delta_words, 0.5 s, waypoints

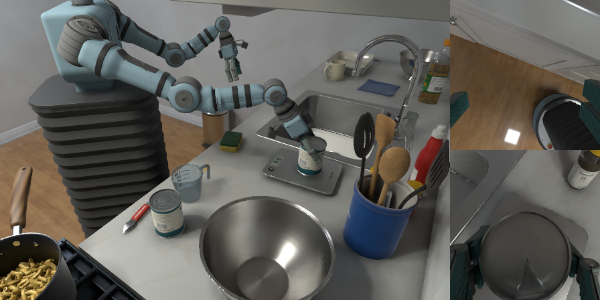R 259 507 755, 57 82 -3, -5 0 -100, 74. L 44 469 1303, 26 95 -17, -24 -11 -97, 120. Camera 596, -1 55 83, 100 2 0

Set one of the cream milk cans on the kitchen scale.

R left 1 up 1 open 24 L right 0
